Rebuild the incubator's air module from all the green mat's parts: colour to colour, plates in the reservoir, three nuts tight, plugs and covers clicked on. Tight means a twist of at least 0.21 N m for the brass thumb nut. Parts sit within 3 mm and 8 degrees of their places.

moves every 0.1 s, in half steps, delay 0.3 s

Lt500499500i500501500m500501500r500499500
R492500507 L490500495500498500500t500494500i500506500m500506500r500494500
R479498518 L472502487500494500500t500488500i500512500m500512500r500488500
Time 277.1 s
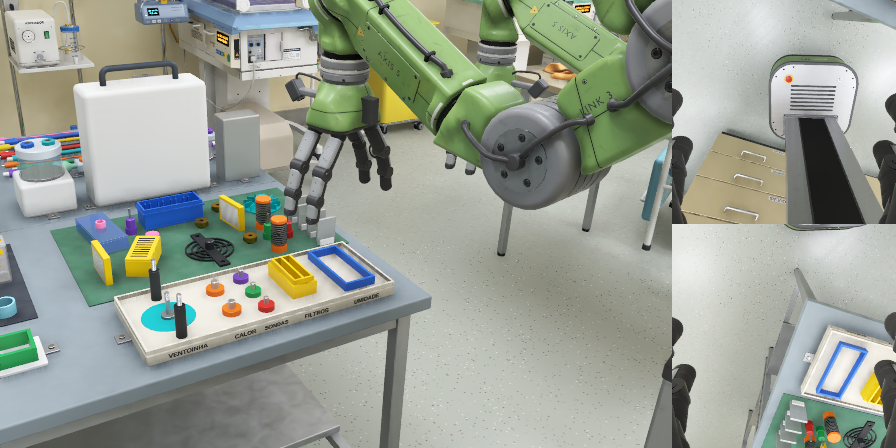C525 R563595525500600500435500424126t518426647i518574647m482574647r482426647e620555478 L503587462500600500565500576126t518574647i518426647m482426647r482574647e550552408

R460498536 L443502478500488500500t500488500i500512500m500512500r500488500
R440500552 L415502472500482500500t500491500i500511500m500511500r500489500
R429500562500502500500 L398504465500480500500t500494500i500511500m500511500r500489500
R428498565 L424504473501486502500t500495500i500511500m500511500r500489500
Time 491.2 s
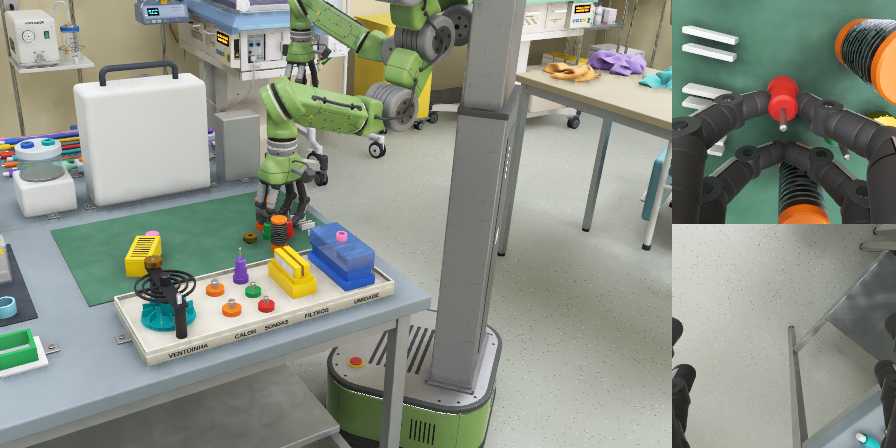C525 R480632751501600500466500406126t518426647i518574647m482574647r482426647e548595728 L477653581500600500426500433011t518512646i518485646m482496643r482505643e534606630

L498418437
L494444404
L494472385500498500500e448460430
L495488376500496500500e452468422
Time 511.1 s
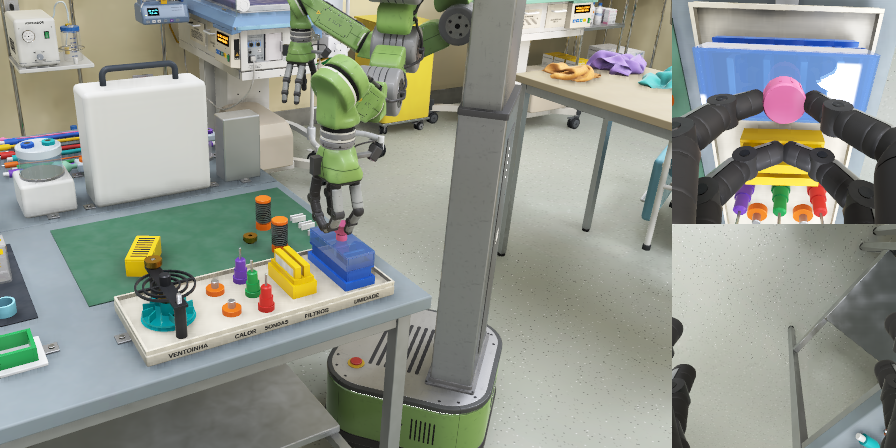C525 R480632751501600500466500406126t518426647i518574647m482574647r482426647e548594728 L503632532499600500551501414021t519519646i518481646m482494642r482506642e525590603

L498506501
L500508500
L503510501
L503510501
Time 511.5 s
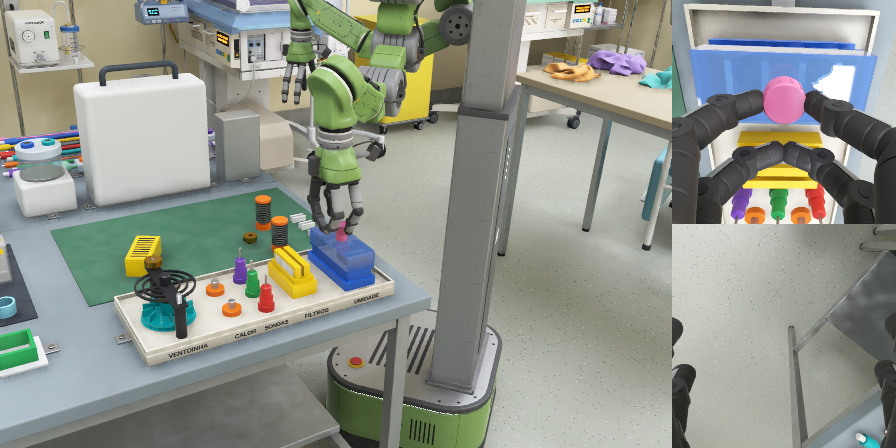C525 R480632751501600500466500406126t518426647i518574647m482574647r482426647e548594728 L503633532503600498551497414021t519519646i518481646m482494642r482506642e524591604

L503510501
L503508501
Le501488508
Le501486508
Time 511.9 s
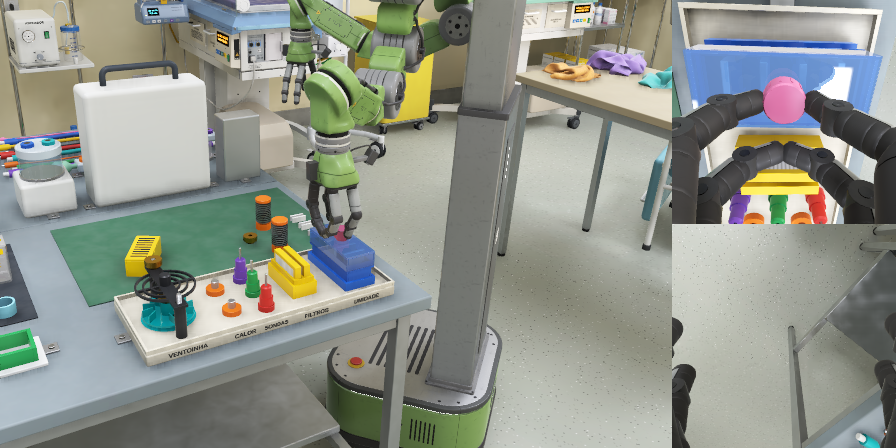C525 R480632751501600500466500406126t518426647i518574647m482574647r482426647e548594728 L503635532503600498551496414021t519519646i518481646m482494642r482506642e524592604

hold
hold
L503498501t500487495i500518494m500507497r500493497
L503496501t500496498i500506498m500502499r500498499
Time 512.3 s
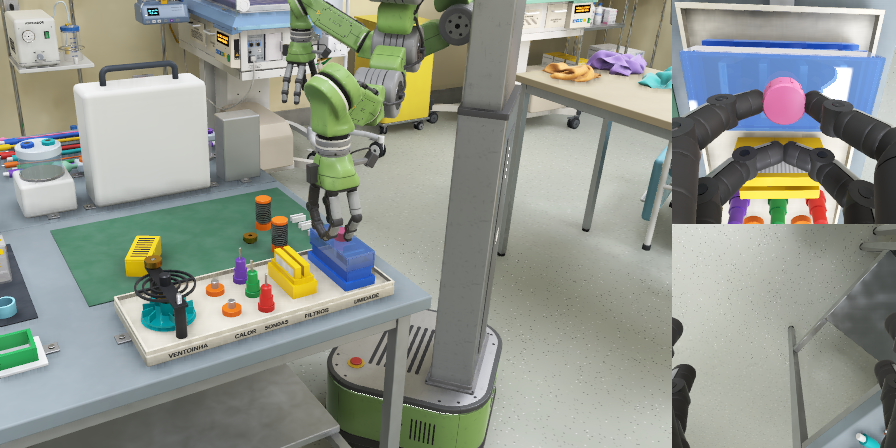C525 R480632751501600500466500406126t518426647i518574647m482574647r482426647e548594728 L503636532503600498551496414021t519518646i518481646m482494642r482506642e524591605

Lt500501500i500499500m500499500r500501500
Lt500501500m500499500r500501500
Lt500502500i500499500m500498500r500502500
Lt500502500i500498500m500498500r500502500
Lt500502500m500498500r500502500
hold
